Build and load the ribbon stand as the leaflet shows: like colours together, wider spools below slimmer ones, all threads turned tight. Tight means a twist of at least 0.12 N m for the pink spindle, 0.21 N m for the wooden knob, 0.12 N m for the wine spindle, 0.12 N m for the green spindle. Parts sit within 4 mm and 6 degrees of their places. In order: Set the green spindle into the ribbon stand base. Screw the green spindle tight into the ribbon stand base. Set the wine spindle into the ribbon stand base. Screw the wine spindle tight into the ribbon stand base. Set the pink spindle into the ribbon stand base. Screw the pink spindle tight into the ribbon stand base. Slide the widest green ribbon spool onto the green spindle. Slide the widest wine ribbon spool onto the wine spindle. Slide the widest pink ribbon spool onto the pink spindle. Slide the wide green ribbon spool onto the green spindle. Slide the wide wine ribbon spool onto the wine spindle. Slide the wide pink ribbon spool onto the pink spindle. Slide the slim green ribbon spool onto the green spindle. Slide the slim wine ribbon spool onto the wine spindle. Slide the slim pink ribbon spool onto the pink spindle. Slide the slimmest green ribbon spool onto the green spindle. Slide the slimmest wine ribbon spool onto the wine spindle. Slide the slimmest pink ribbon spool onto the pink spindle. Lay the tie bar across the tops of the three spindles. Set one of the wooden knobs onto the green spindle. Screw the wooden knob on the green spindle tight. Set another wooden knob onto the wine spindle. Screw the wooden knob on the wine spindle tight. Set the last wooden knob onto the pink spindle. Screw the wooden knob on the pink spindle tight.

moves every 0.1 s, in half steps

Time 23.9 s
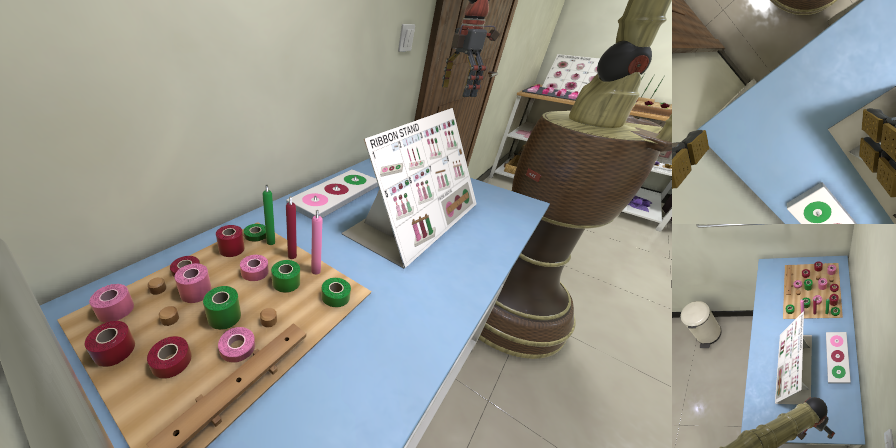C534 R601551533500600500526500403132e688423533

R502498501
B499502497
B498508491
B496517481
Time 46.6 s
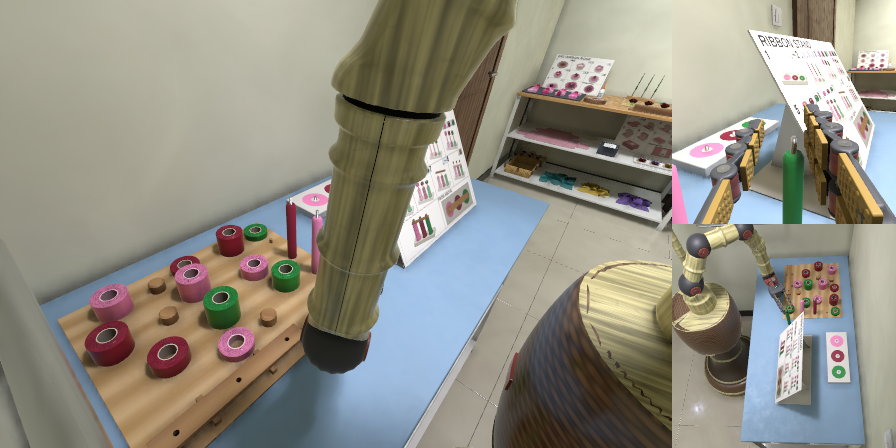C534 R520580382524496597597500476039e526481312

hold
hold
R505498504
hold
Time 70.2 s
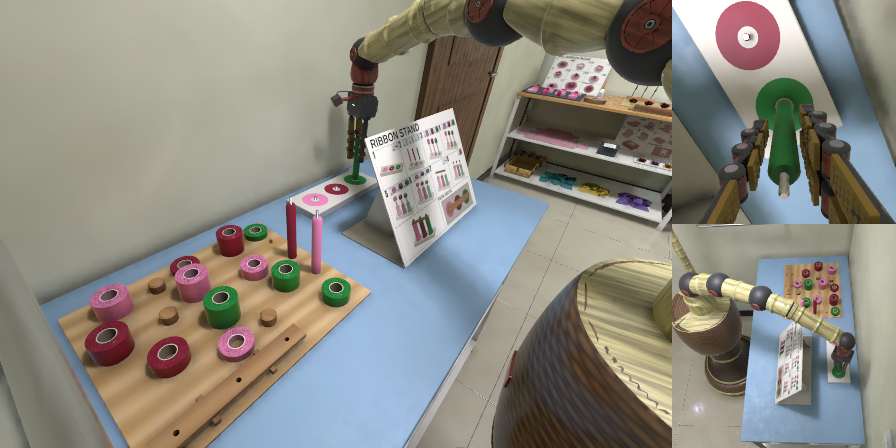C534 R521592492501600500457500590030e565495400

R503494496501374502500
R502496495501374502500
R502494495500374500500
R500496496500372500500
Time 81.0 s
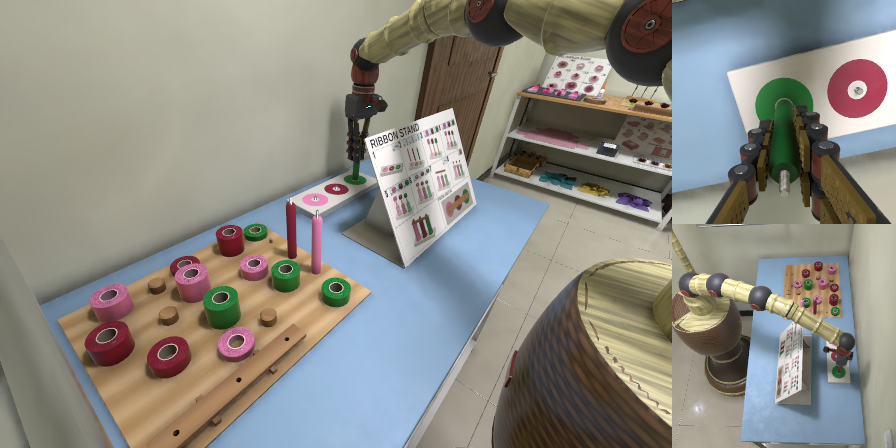C534 R521593492500600500415500447018e565495400

R500496496500626500500
R500496496500626500500
R500496496500626500500
R500496496500626500500
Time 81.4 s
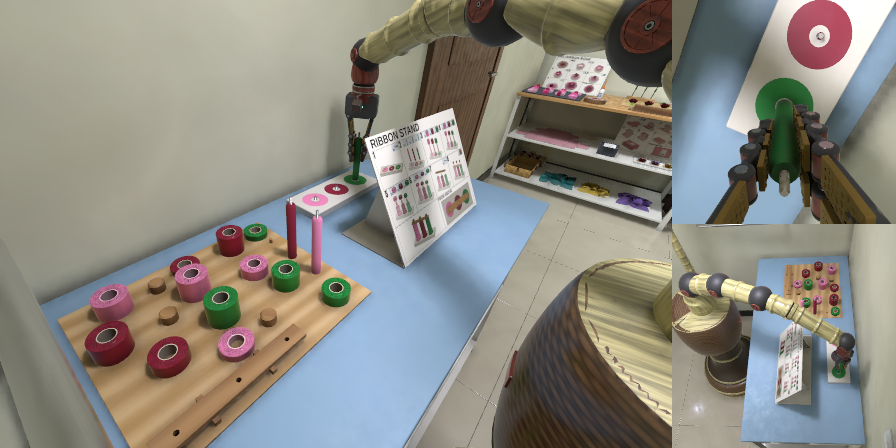C534 R521593492500600500405500532018e565495400

R500496496500628500500
R500496496500628500500
R500496496500626500500
R500496496500626500500
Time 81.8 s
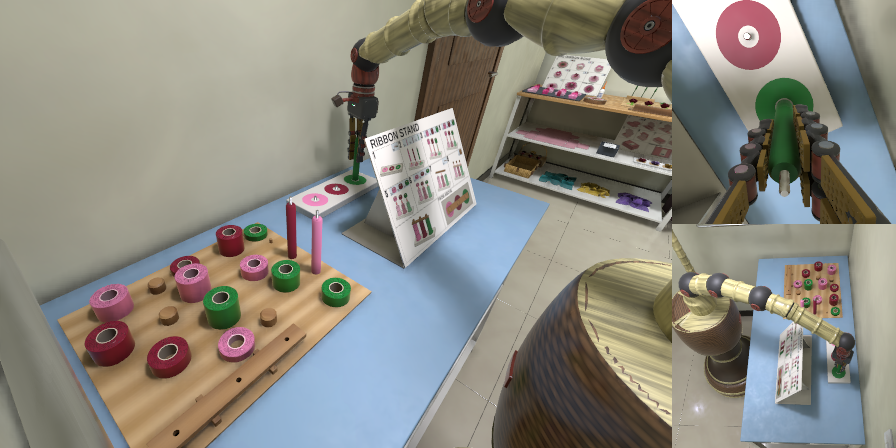C534 R521593492500600500466500594018e565495400

R500496496500626500500
R500496496500626500511
R501496497500626500500
R501496497500618500500
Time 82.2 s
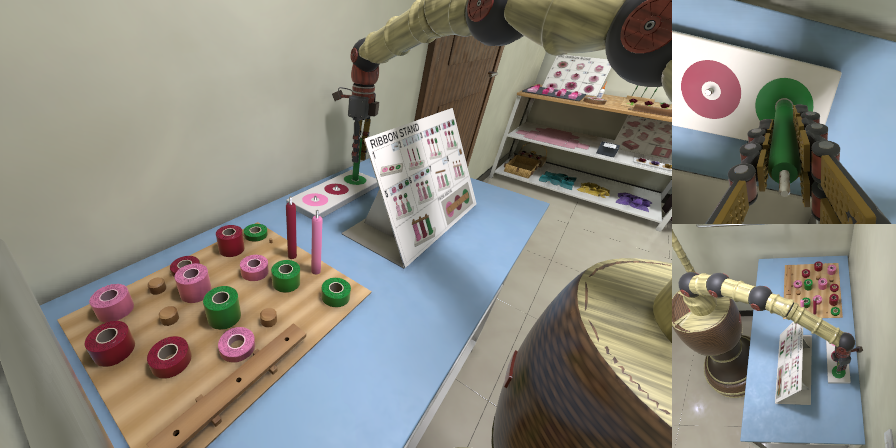C534 R521593492500600500552500585018e565495400

R501496497500578500500
hold
R502496495500506500500
hold
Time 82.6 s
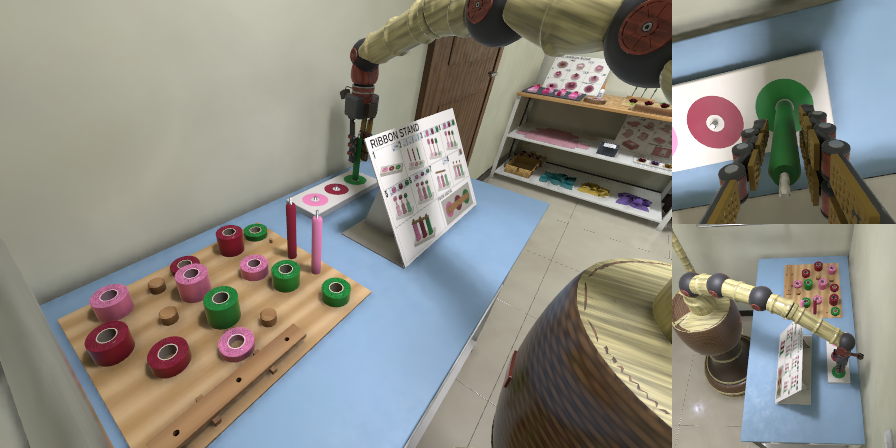C534 R521593492500600500578500563030e565495400

hold
hold
R503496496500450500500
R503496496500400500500
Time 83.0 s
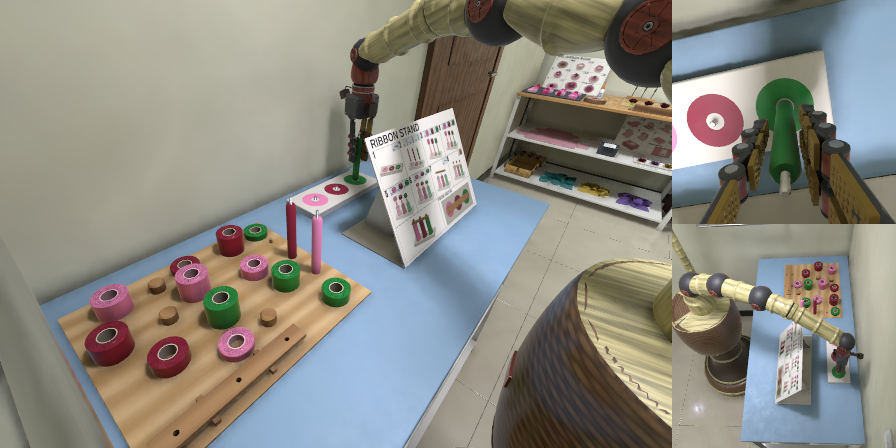C534 R521593492500600500571500571030e565495400

R503496496500374500500
R502496495500374500500
R502496495500374500500
R500496496500374500500
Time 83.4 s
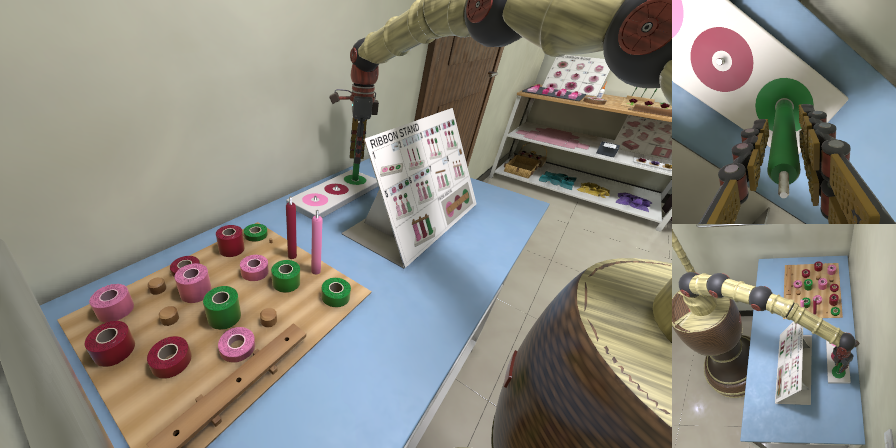C534 R521593492500600500489500599030e565495400

R501496497500374500500
R503496496500374500500
R503494496501374502500
R502494495501374502500
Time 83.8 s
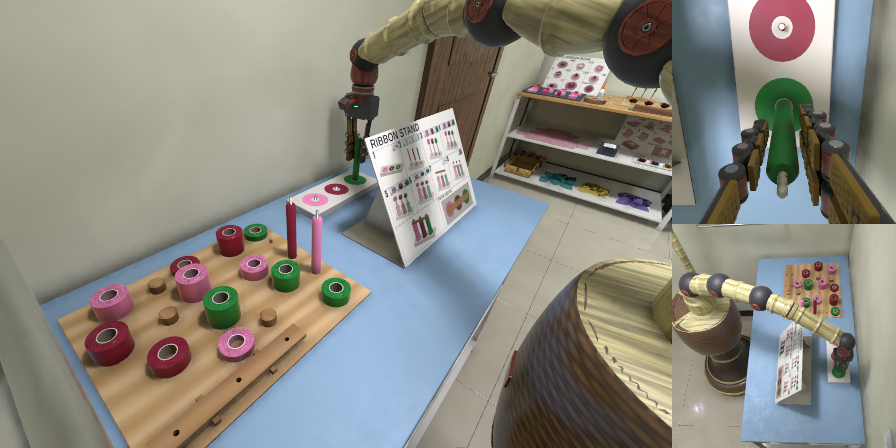C534 R521593492500600500416500554030e565495400

R502496495500374500500
R502496495500372500500
R501496497500372500500
R503496496500374500500
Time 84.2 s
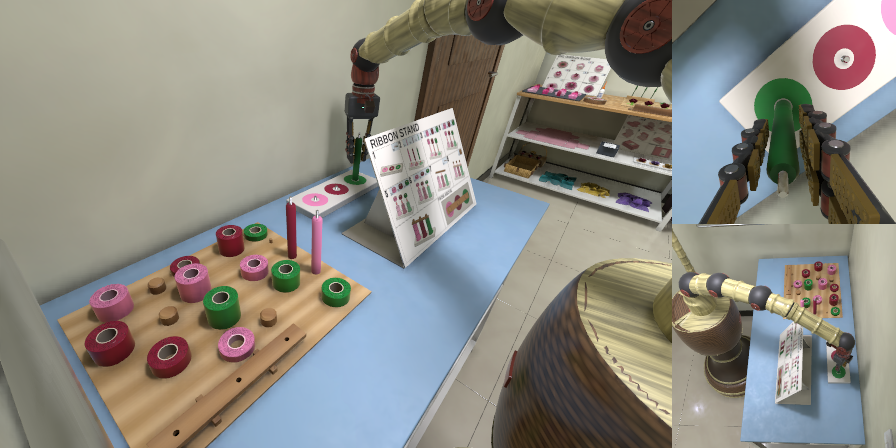C534 R521593492500600500405500468030e566495400

R503496496500374500500
R502494495500374500500
R500494496500374500500
R500496496500374500500
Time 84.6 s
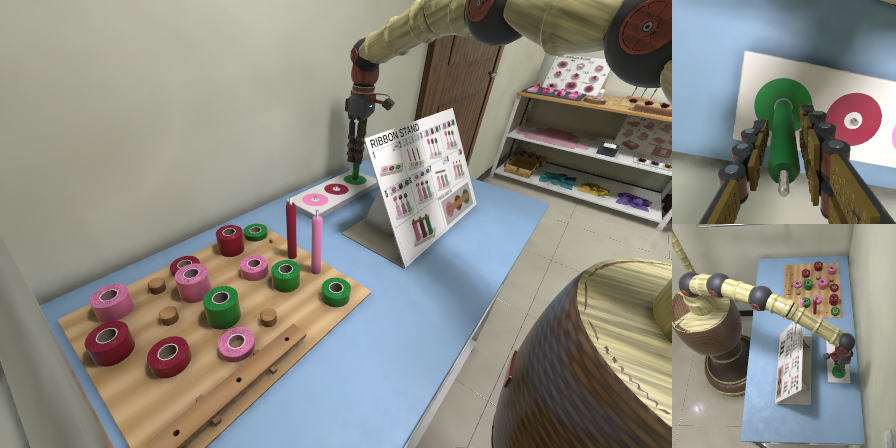C534 R521593492500600500465500406030e565495400

R501496497500374500500
R503496496500374500500
R503494496501374502500
R502496495501374502500
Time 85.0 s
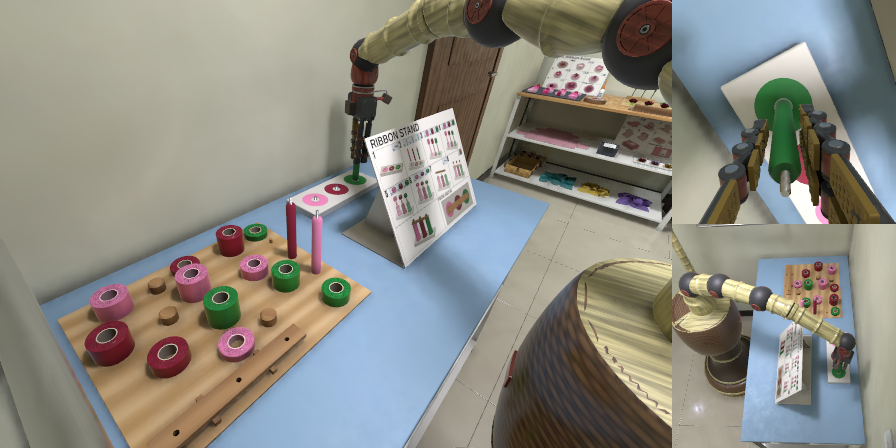C534 R521593492500600500551500414030e565495400

R500496496501374502500
R500496496500374500483
R501496497500374500500
R503496496500382500500
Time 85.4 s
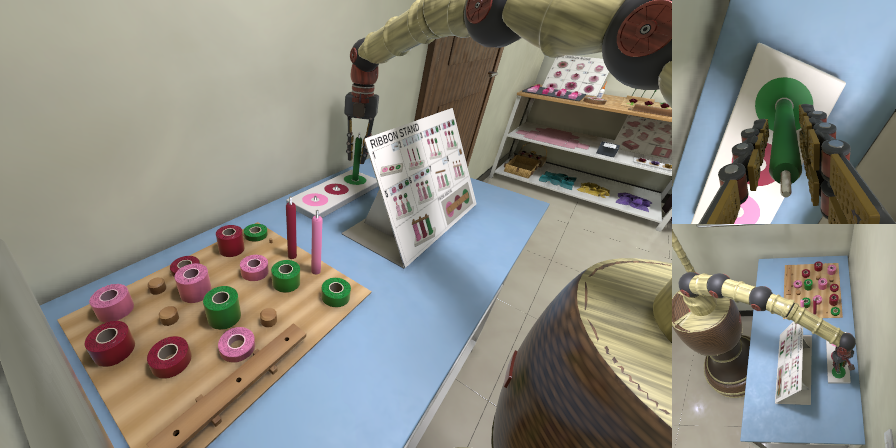C534 R521593492500600500599500486030e565496400

R503496496500422500500
R502494495501468502500
hold
Re496532505
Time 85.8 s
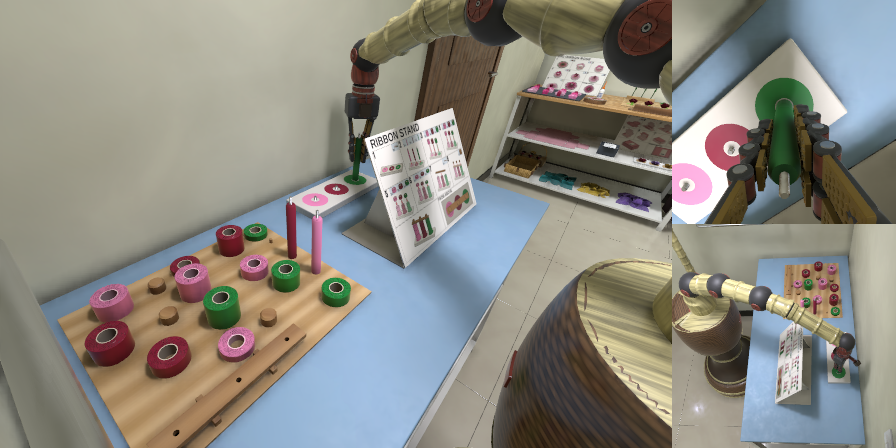C534 R521593492500600500598500521020e566495400

hold
hold
hold
R503494496500550500490
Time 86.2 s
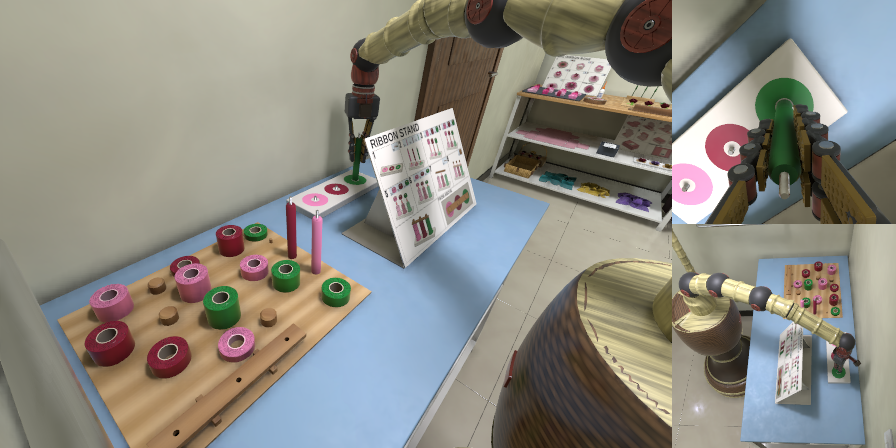C534 R521593492500600500598500521019e566496400

R503494496500600500500
R502494495500624500500
R502494495501626497500
R500494496499626498500
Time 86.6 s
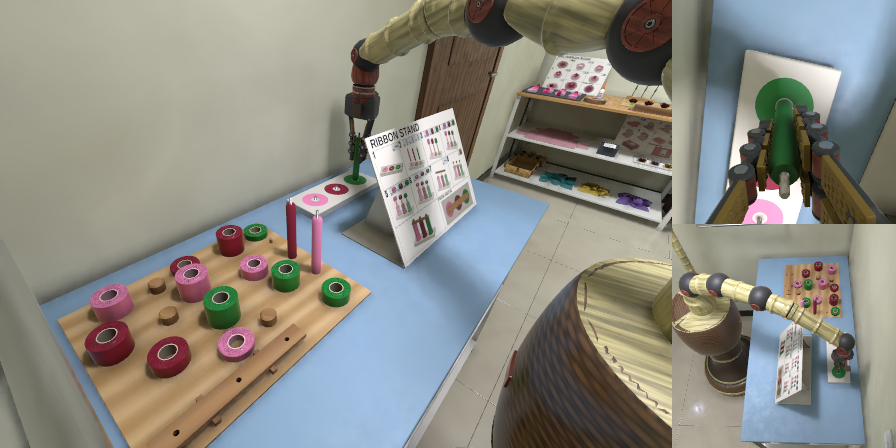C534 R521593492500600500584500446019e566495400

R502494495500626500500
R502494495500626500500
R502494495500626500500
R502494495500626500500
